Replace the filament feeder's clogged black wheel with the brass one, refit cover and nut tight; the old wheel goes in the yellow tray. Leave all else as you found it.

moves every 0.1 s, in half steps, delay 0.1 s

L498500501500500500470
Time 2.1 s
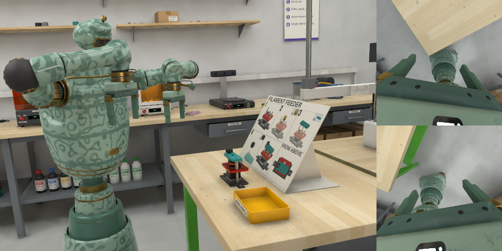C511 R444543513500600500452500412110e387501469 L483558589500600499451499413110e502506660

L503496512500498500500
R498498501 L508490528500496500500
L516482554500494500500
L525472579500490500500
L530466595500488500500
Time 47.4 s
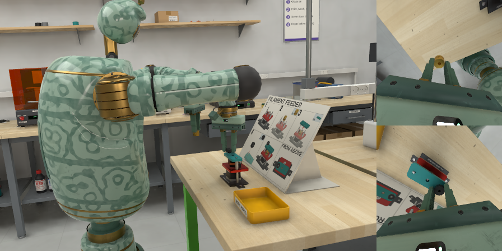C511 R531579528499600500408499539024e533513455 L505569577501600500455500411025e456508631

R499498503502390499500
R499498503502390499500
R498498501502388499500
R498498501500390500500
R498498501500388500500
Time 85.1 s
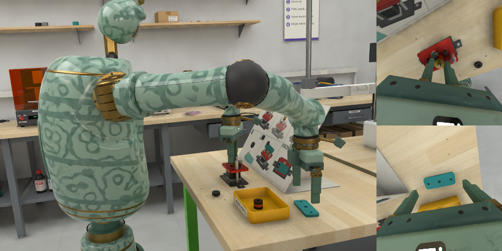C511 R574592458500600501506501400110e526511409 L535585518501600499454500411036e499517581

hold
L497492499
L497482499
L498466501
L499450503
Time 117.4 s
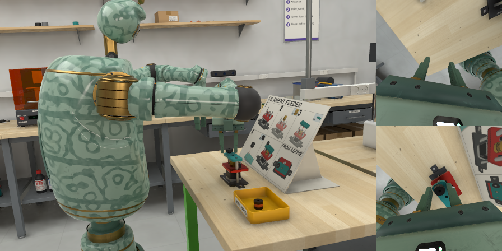C511 R531579528499600500599501488036e533526455 L510567580501600500453500412046e457507631

hold
R500498500500454500500
R500498500500410500500
R500498500500392500500
R497498499500392500500
R497498499500392500500
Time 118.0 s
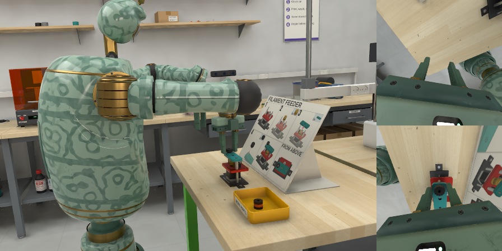C511 R531579528499600500582500557036e533521455 L510567580501600500453500412046e457507631

R500498500500390500500
R500498500500392500500
R500498500500392500500
R500498500500390500500
R499498498500394500500
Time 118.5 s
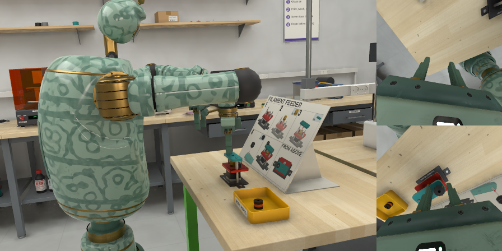C511 R531579528500600500492500600036e533514456 L510567580501600500453500412046e457507631

R499498498500394500500
R500500500500392500500
R500498500500392500500
R500498500500392500500
R499498498498390501500
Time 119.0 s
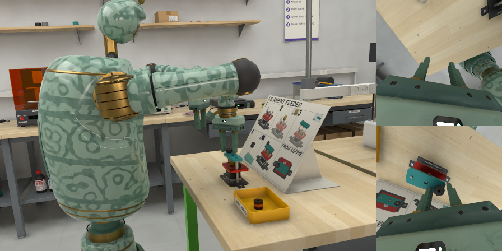C511 R531579528500600500411500546036e533508457 L510567580501600500453500412046e457507631

R500498500500392500500
R500498500500392500500
R499498498500392500500
R499498498500392500500
R498500501500392500500e499496503
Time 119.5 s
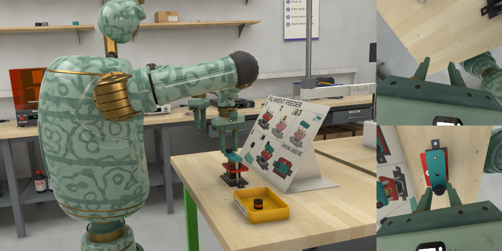C511 R531579528500600501410500457036e532505457 L510567580501600500453500412046e457507631

R498500501498392501500
R500498500498392501500
R500498500500392500500
R499500498500390500500
R499498498500392500500
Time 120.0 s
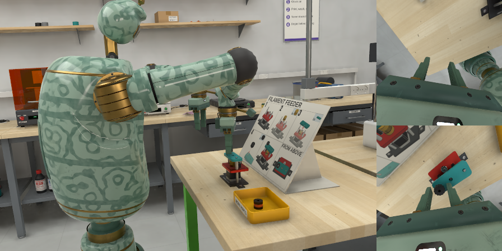C511 R531579528500600500489500401036e532502458 L510566580501600500453500412046e457507631

R500498500500400500500
R500500500500438500500
R499500498500476500500
hold
R499498498500502500464
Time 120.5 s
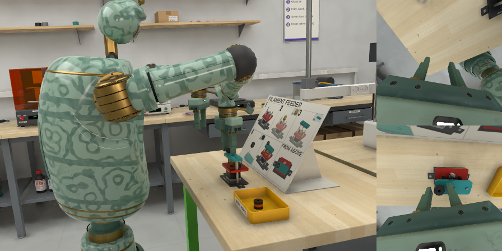C511 R531579528499600501547501412036e531501459 L510567580501600500453500412046e457507631

hold
hold
hold
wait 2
R500498500500544500500
R500498500500590500500
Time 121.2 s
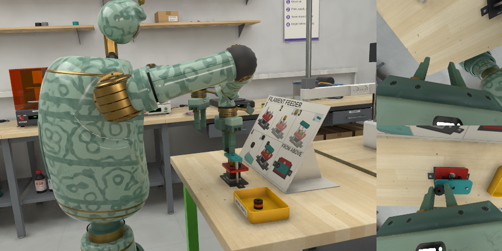C511 R531579528499600501542501409024e531501458 L510567580501600500453500412046e457507631

R500498500500608500500
R499498498500610500500
R499498498500608500500
R499498498500608500500
R499498498500608500500
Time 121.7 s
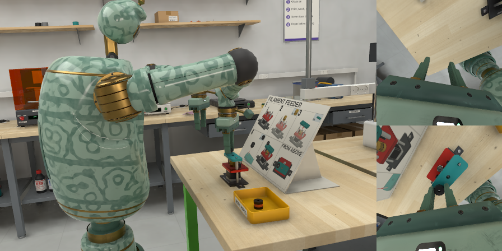C511 R531579528500600500446500416024e532503458 L511567581501600500453500412046e457507631

R499498498500606500500
R499498498500606500500
R499498498500610500500
R499498498501610502500
R499498498501608502500e504524495
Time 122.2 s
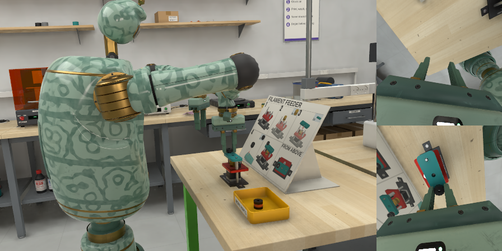C511 R531579528500600500400500502024e532506457 L511567581501600500453500412046e457507631

R497498499500608500500
R497498499500608500500
R497498499500606500500
R497498499502610499500
R497498499502608499500
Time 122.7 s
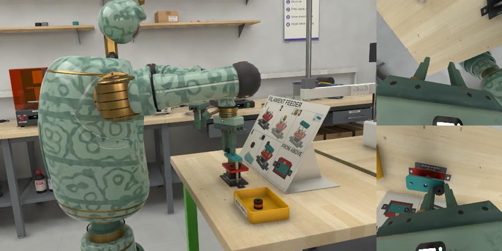C511 R531579528500600500449500586024e533511456 L511567580501600500453500412046e457507631

R497498499500608500500
R497498499500608500500
R497498499502608499500
R497498499502606499500
R497498499502608499500
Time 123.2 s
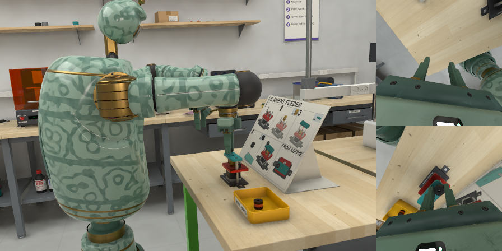C511 R531579528500600500547500588024e533517456 L511567581501600500453500412046e457507631

R497498499502610499500
R497498499502608499500
R497498499502608499500
R497498499502600499512
R497498499502562499500
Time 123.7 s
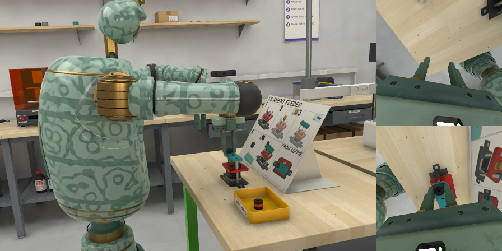C511 R531579528499600500600501507024e533523455 L511567581501600500453500412046e457507631

R497500499
R500500500500504500500
R500500500
hold
hold
R498498501500452500500
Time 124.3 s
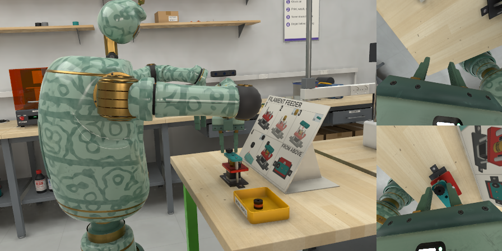C511 R531579528499600500599501488036e533525455 L510567580501600500453500412046e457507631

R498498501500406500500
R499498498500390500500
R499498498500390500500
R500498500500390500500
R500500500500390500500
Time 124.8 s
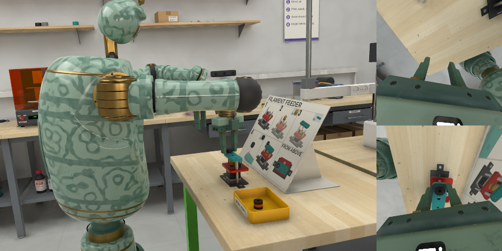C511 R531579528500600500580500560036e533520455 L510567580501600500453500412046e457507631

R499500498500390500500
R499498498500390500500
R499498498500390500500
R500498500500390500500
R498498501500388500500
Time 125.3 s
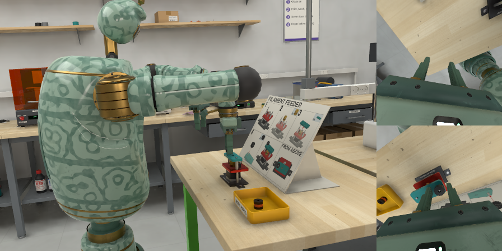C511 R531579528500600501490499599036e533513456 L510567580501600500453500412046e457507631

R500498500500388500500
R499498498500390500500
R500498500500390500500
R500498500500388500500
R500498500500390500500
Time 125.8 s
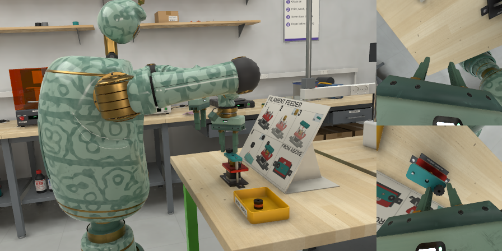C511 R531579528499600501409499541036e533508457 L510567580501600500453500412046e457507631

R499498498500388500500
R499498498500388500500
R498500501500390500500
R498500501500390500500
R500498500500390500500
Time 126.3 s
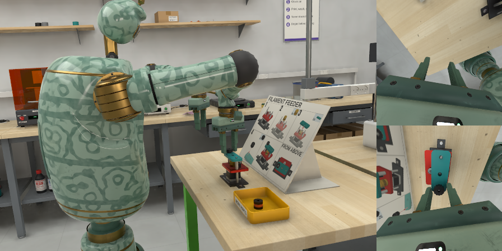C511 R531579528499600501419500442036e532504458 L510567580501600500453500412046e457507631

R499498498500390500500
R499498498500390500500
R499498498500388500500
R500500500499390498500
R500500500499400498500
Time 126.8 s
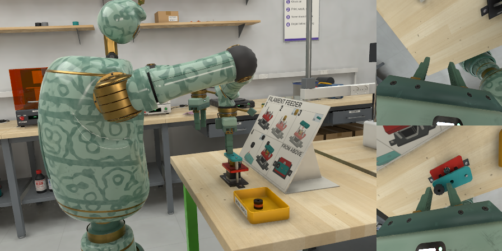C511 R531579528499600501510501401036e531501458 L510567580501600500453500412046e457507631

R500498500500434500500
hold
hold
R499500498500500500464
hold
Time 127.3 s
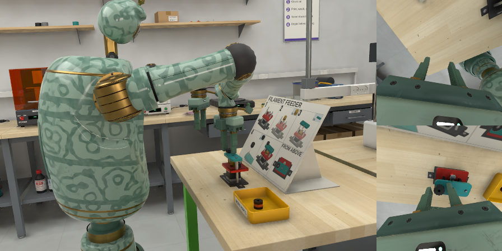C511 R531579528500600501555501417036e531499459 L510567580501600500453500412046e457507631

hold
hold
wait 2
R500498500498544501500
R500498500500588500500
R500498500500604500500
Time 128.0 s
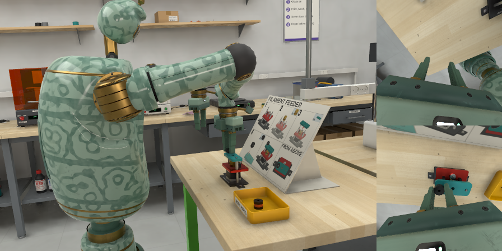C511 R531579528499600501545501411024e531500459 L510567580501600500453500412046e457507631

R499498498500606500500e505516492
R499498498500604500500
R499498498500606500500
R499498498500604500500
R499498498500604500500
